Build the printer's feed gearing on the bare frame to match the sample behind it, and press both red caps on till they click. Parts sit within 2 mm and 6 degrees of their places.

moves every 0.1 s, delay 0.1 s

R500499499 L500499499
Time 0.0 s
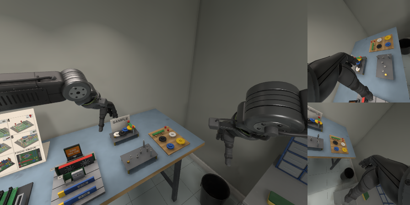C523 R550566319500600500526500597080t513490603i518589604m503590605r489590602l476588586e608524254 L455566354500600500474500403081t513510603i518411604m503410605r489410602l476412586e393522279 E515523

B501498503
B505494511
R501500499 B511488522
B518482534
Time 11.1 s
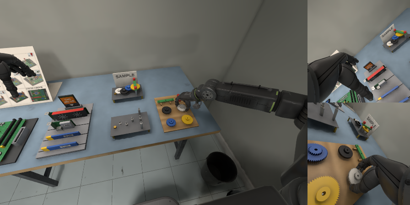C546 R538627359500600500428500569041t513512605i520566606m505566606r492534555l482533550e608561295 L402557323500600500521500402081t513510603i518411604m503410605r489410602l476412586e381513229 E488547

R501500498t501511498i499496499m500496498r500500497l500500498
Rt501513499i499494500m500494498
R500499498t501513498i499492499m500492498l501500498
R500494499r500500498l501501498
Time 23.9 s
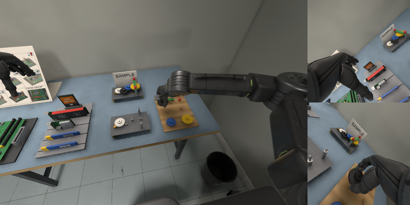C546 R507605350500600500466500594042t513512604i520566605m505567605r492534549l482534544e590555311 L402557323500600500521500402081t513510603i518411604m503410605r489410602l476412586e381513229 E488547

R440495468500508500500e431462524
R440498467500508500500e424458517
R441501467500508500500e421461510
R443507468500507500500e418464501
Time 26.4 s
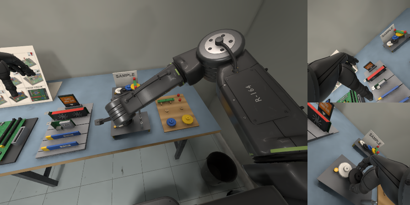C546 R468614329500600500482500598042t513512604i520566605m505568605r492535547l482534544e539535320 L402557323500600500521500402081t513510603i518411604m503410605r489410602l476412586e382513229 E488547

Rl501499501
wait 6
R500500499
R500502499
R500504499
R501505499
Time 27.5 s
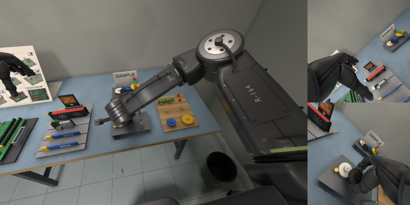C546 R468614329500600500482500598042t513512604i521566605m506568605r492535547l483532545e539536320 L402557323500600500521500402081t513510603i518411604m503410605r489410602l476412586e382513229 E488547

R501506499
R501506499
R501506500
R501507499
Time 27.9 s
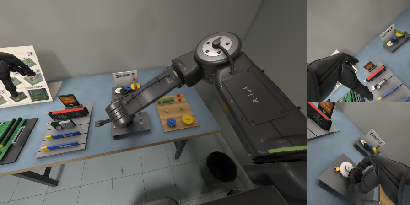C546 R468616329500600500482500598042t513512604i521566605m506568605r492535547l483532545e538537320 L402557323500600500521500402081t513510603i518411604m503410605r489410602l476412586e382513229 E488547

R501507499
R501506499
R502506499
hold
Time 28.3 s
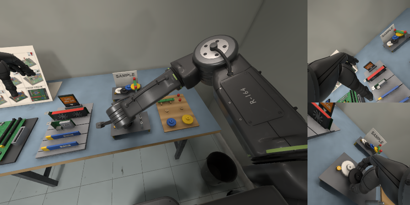C546 R468619329500600500482500598042t513512604i521566605m506568605r492535547l483532545e538539320 L402557323500600500521500402081t513510603i518411604m503410605r489410602l476412586e382513229 E488547

R501502499
Ri499496500l500499501
hold
hold
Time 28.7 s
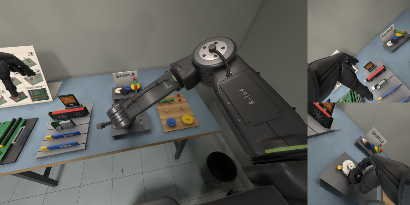C546 R468619330500600500482500598042t513512604i521566605m506568605r492535547l483532545e538540320 L402557323500600500521500402081t513510603i518411604m503410605r489410602l476412586e382513229 E488547

Rt500506500i500498500m500496500
R502500500t500499500i500499500m500499500l500501500
R502499500i500501500m500501500
R502497499t500499500i500502500m500502500
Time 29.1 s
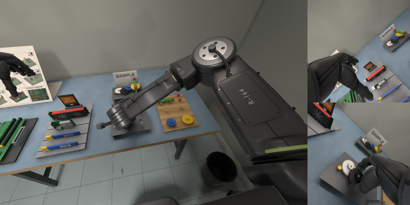C546 R468619330500600500482500598044t513511605i521567605m506568606r492535547l482532545e538540320 L402557324500600500521500402081t513510603i518411604m503410605r489410602l476412586e382513229 E488547

R501490499t500498500i500502500m500502500
R501483499t500498500i500503500m500503500e502487498
R503471499t500495500i500505500m500505500r500500502l500500501e506481497
R507463500500499500500i499505500m500503500r500499503e513475496
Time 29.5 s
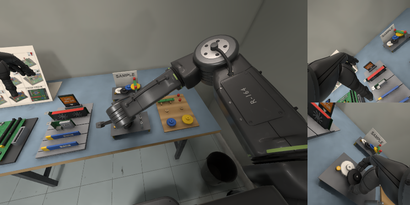C546 R468617329500600500482500598048t513509604i521569605m506571606r492535547l482532545e538538320 L402557323500600500521500402081t513510603i518411604m503410605r489410602l476412586e382513229 E488547

R521462501500494500500i499503500r500499506l500500501e530469495
R538468504500487500500l500501503e549470494
R553479505500482500500e566477492
R562490506500480500500r500500502e577489490
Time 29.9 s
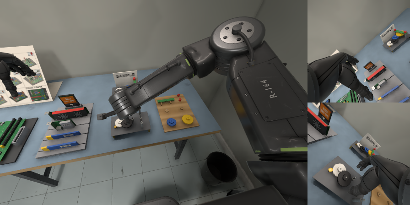C546 R473605330500600500476500597056t513505604i520574605m506574606r492534552l482533547e547528319 L402557323500600500521500402081t513510603i518411604m503410605r489410602l476412586e382513229 E488547

R565497506500479500500l500500501e581499485
R565500506499479500500r500500502
R564500506499479500500l501500501e584517472
R563502505500480500500e584531466
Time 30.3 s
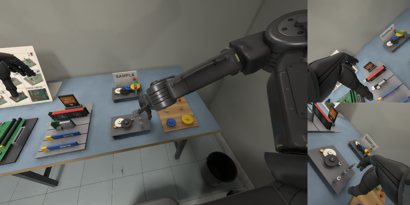C546 R494603333500600500453500589056t513505604i520574605m506574606r492534554l482533549e574526314 L402557323500600500521500402081t513510603i518411604m503410605r489410602l476412586e381513229 E488547

R561511505500480500500e575540463
R556523505500481499500e562542464
R542532504500485499500e538535475
R526535503500491499500e520528487
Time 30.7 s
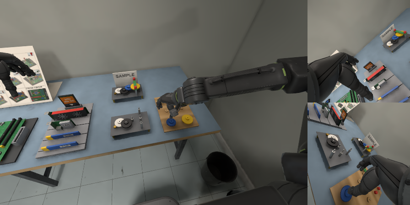C546 R514606335499600500434500575056t513505604i520574605m506574606r492534555l483533550e600537302 L401557324500600500521500402081t513510603i518411604m503410605r489410602l476412586e381513229 E488547

R512529501e507523496
R504520500
R501510499
hold
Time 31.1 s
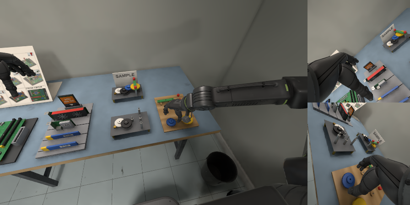C546 R521616336500600500428500569056t513505604i520574605m506574606r492534555l483533550e605546298 L402557324500600500521500402081t513510603i518411604m503410605r489410602l476412586e381513229 E488547

hold
hold
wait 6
R499500499
hold
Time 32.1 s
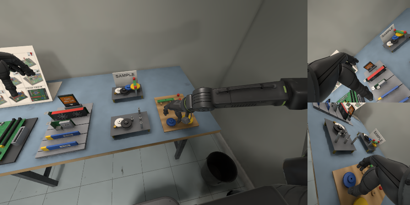C546 R521617336500600500428500570056t513505604i520574605m506574606r492534555l483533550e605547299 L402557324500600500521500402081t513510603i518411604m503410605r489410602l476412586e381513229 E488547

hold
hold
R501506498t500501500i500499500
R501512498t500506500i500497500m500497499r500500499
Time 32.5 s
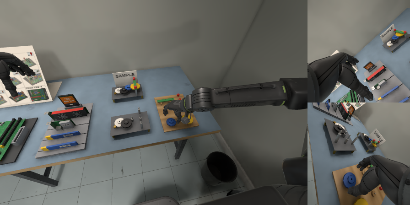C546 R521617336500600500428500570056t513505604i520574605m506574606r492534555l483533550e605547299 L402557324500600500521500402081t513510603i518411604m503410605r489410602l476412586e381513229 E488547

R501519498t500502500i500498500m500499500r500499500
R500520499
R500518499
R500513499t500499500
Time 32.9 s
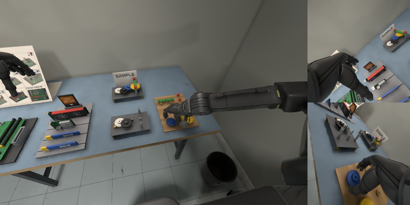C546 R521623335500600500428500569052t513507604i520572605m506573605r492533555l483533550e604549300 L402557324500600500521500402081t513510603i518411604m503410605r489410602l476412586e381513229 E488547

hold
hold
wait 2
Rt500506500i500494500m500494500
Rt500511500i500488500m500489500
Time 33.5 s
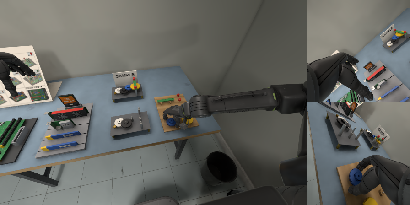C546 R521626335500600500428500570053t513507604i520572605m506573606r492533555l483533550e604551300 L402557324500600500521500402081t513510603i518411604m503410605r489410602l476412586e381513229 E488547

Rt500512500i500488500m500488500
Rt500507500i500493500
Rt500504500i499499500m499499499
R501500499t501509498i499498499m499497498r500500498l500500498
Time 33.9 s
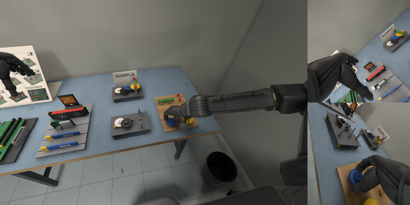C546 R521626335500600500428500570040t512512605i520564606m506565606r492533555l483533550e604551300 L402557324500600500521500402081t513510603i518411604m503410605r489410602l476412586e381513229 E488547

Rt501513498i499496499m499495498
Rr500500497l500500498
R500496499t501513498i500492499m500492498l500500498
R500490499r500500498
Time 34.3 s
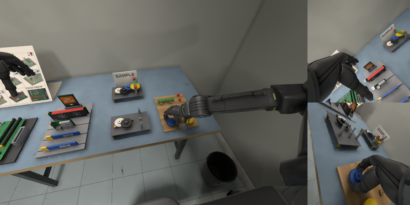C546 R521626335500600500428500570039t513514605i520565605m505566605r492533553l482533548e604551300 L402557324500600500521500402081t513510603i518411604m503410605r489410602l476412586e381513229 E488547

R500480499r500500498l500500498
R499468499i499493499r500500498
R491457499t500511498i499494499m500494499r500500498l500501498
R479449499t500509499i499495499m500495499r500500498e488474508
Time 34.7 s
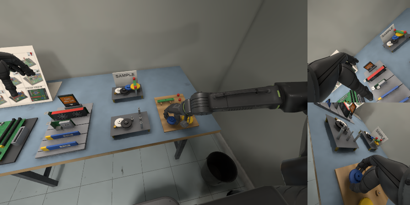C546 R521621335500600500428500570038t513513605i520564605m505565605r492533551l482533546e605549299 L402557324500600500521500402081t513510603i518411604m503410605r489410602l476412586e381513229 E488547

R462452499t500511498m500494499l500501498e475471520
R448464499t501510499m500495499r499501498e458475531
R437479499e447483537
R432490499l500501499e439489537
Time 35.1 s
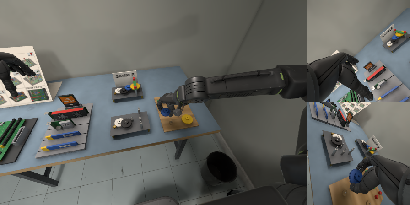C546 R510605335500600500428500570039t512513604i520564605m505565605r492533549l482534544e598540305 L401557324500600500521500402081t513510603i518411604m503410605r489410602l476412586e381513229 E488547

R430497498r500501499e434495534
R430502498t501512498m500494498e433499529
R439510498t501514498i499494500m500493499r500501500
R454519498r500501500
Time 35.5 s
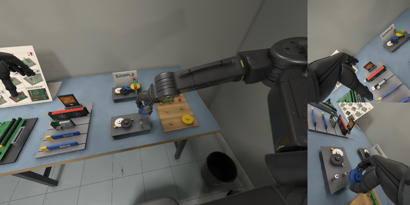C546 R487603335501600499428501570039t512513605i520564605m505565605r492535547l482535543e576537316 L402557323500600500521500402081t513510603i518411604m503410605r489410602l476412586e381513229 E488547

R473524499i499493499
R488522499r500501499
R497515500
Rt500512498i500495499m500494498
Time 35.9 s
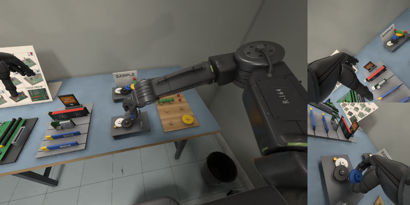C546 R474610335501600499428501570038t512513605i520564605m505565606r492536547l482535543e564542320 L402557323500600500521500402081t513510603i518411604m503410605r489410602l476412586e382513229 E488547

R501503499t500510499m501495499
hold
hold
hold
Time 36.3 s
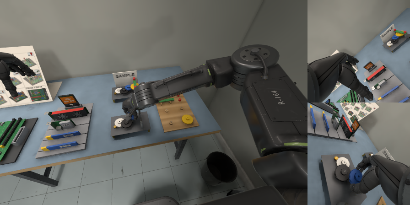C546 R474612335500600500428500569039t512513605i520564605m506565606r492536547l482535543e563544321 L402557323500600500521500402081t513510603i518411604m503410605r489410602l476412586e381513229 E488547

hold
hold
R502499499
hold
R502499500t502510499m499495499
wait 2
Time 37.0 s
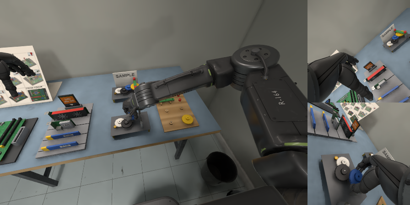C546 R474612335500600500428500570039t512513605i520564605m506565606r492536547l482535543e563544321 L402557323500600500521500402081t513510603i518411604m503410605r489410602l476412586e381513229 E488547

hold
Rl501499501
hold
hold
Rl501499501
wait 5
R500500499
R499501498
R498503498
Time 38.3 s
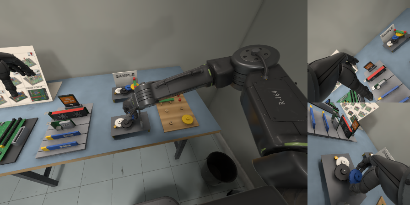C546 R474612335500600500428500570039t513513605i520564605m505565606r492536547l483534544e563544321 L402557323500600500521500402081t513510603i518411604m503410605r489410602l476412586e381513229 E488547

R499504498
R500505499
R501505499
R502506499
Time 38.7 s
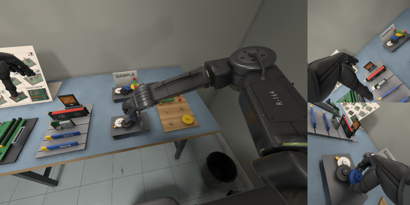C546 R473614335500600500428500570039t513513605i520564605m505565606r492536547l483534544e562545321 L402557323500600500521500402081t513510603i518411604m503410605r489410602l476412586e381513229 E488547

R502506499
R501507499
R501506499
R501506499
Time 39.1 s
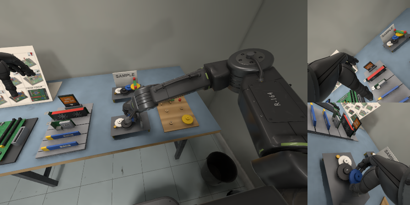C546 R474616335500600500428500570039t513513605i520564605m505565606r492536547l483534544e562546321 L402557323500600500521500402081t513510603i518411604m503410605r489410602l476412586e381513229 E488547

R501506499
R501505499
Re498500500
hold
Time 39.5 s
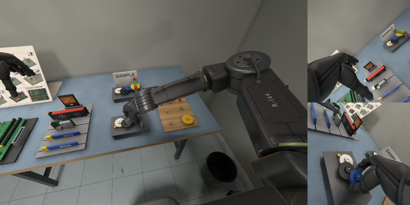C546 R473618335500600500428500570039t513513605i520564605m505565606r492536547l483534544e562548321 L402557323500600500521500402081t513510603i518411604m503410605r489410602l476412586e381513229 E488547

hold
hold
hold
R501500499t500505500i500498500m500498500l500499501
R501499499t499500500i500500501m500499500l500500501
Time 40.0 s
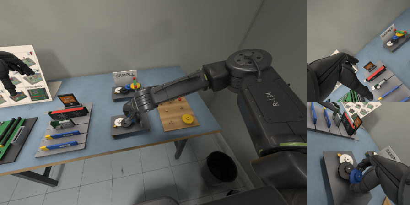C546 R473617335500600500428500570040t513512605i520564605m505565606r492536547l482533544e562547321 L402556323500600500521500402081t513510603i518411604m503410605r489410602l476412586e382513229 E488547

R501498499t500499500i500501500m500501500l500501500
R501496499t500499500i500502500m500502500l500501500
R501491499t501498500m500502500
R502483499t500497500i500503500m500503500
R504472499t500495500i500506500m500506500r500499503l500500501
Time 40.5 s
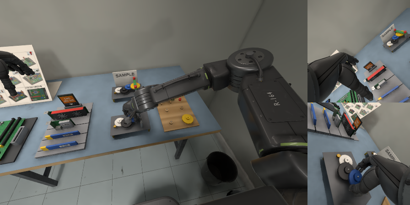C546 R474615335500600500428500570044t513510605i520566605m505567606r492536547l482534544e562546321 L402556323500600500521500402081t513510603i518411604m503410605r489410602l476412586e382513229 E488547

R510464500e513475495
R526466502t500498500m500503500r500498506l501498503
R543473503r500499503l501498503
R557485503
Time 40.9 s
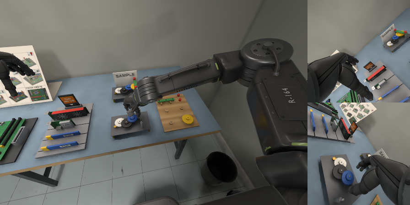C546 R478605335500600500428500570053t512506605i520572606m505573606r492534551l482533546e566540320 L402557323500600500521500402081t513510603i518411604m503410605r489410602l476412586e382513229 E488547

R563493504r500500502e561496476
R565499503l500500501e559500472
R565500504l500500501e559502467
R565500503r500500502l500500501e556506463
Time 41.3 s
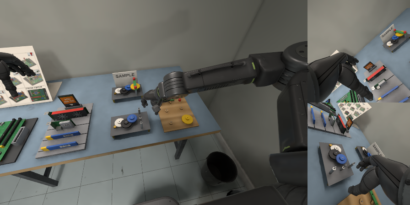C546 R499603337500600500428500570053t512506605i520572605m505573606r492534553l482532548e585538312 L402557323500600500521500402081t513510603i518411604m503410605r489410602l476412586e381513229 E488547

R566500504l500500501e553508459
R566500504e549510456
R565502504l500501501
R563508503
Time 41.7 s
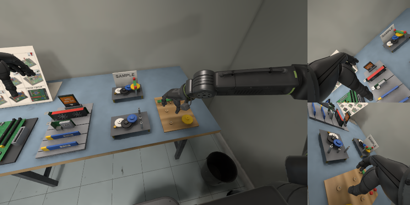C546 R521603339500600500428500570053t512506605i520572605m505573606r492534555l482532549e604541299 L402557323500600500521500402081t513510603i518411604m503410605r489410602l476412586e381513229 E488547

R559516503
R546525502
R531530502
R516527500
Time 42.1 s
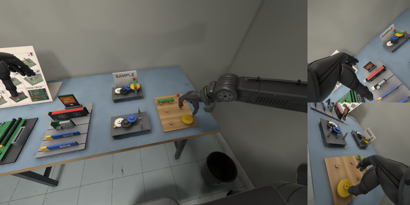C546 R539609340500600500428500569053t512506605i520572605m505573606r492534555l482533550e616547284 L401557324500600500521500402081t513510603i518411604m503410605r489410602l476412586e381513229 E488547

R507520500
R502510499
hold
hold
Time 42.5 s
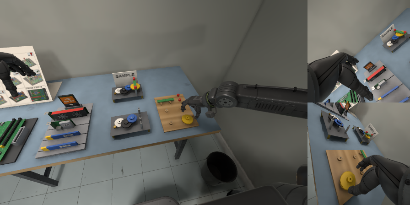C546 R542615340500600500428500570053t512506605i520572605m505573606r492534555l482533550e617550283 L402557324500600500521500402081t513510603i518411604m503410605r489410602l476412586e381513229 E488547

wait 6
R499499499
hold
hold
R499500499
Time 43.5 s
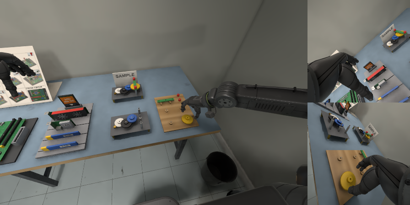C546 R542615340500600500428500570053t512506605i520572605m505573606r492534555l482533550e617550283 L401557324500600500521500402081t513510603i518411604m503410605r489410602l476412586e381513229 E488547

hold
hold
R500505499t500501500i499498500m500497500
R500512499t500507500i499492500m500491500
R500519498t500510500i500489500m500487500
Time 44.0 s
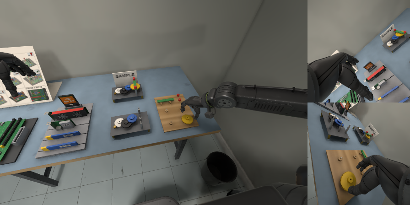C546 R541616340500600500428500570051t512507605i520571606m505571606r492534555l482533550e617550283 L402557324500600500521500402081t513510603i518411604m503410605r489410602l476412586e381513229 E488547

R501521498t500510500i500490500m500494500
R501518499t500505500m500494500
R501512499t500504500
R500506499t500501499m500498499
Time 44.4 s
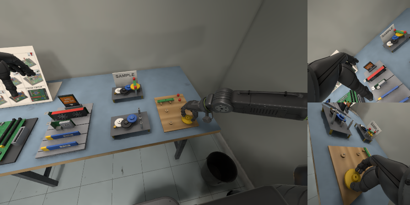C546 R541623340500600500428500570031t513516605i520560606m505560606r492534555l482533550e616551285 L401557324500600500521500402081t513510603i518411604m503410605r489410602l476412586e381513229 E488547

Rt500506498i500497499m500497498r500500499l500500499
Rt500502500i500499500m500500499r500500501l501500500
hold
Ri500501500m500501501r500500501l500500501
Rt500502500i500497500m500498501
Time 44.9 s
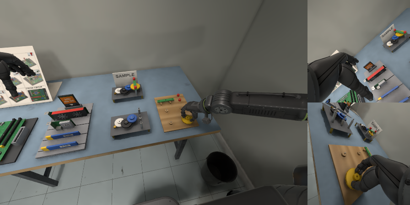C546 R541624340500600500428500570025t513520604i520558605m505558605r492534556l483533550e616551285 L402557324500600500521500402081t513510603i518411604m503410605r489410602l476412586e381513229 E488547

Rt500505500i500495500m500496500
Rt500505500m500495500
Rt500505500i500495500m500495500
Rt500505500i500495500m500495500
